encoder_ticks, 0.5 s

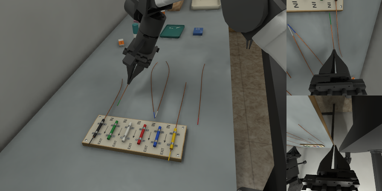R joints 6 -23 151 41 43 -74, 223 -185 880, 4 74 -67, -100 8 3, 4. L joints 36 55 55 51 105 -52, 539 44 857, 41 2 -91, 91 7 41, 1. Camera 290 520 1214, 32 -72 -61, -94 -33 -10
2120,1788,3766,2518,2533,1211,4,2462,2678,2670,2626,3244,1459,1

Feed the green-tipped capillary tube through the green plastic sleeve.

2120,1788,3766,2518,2533,1211,4,2451,2678,2713,2604,3244,1448,0
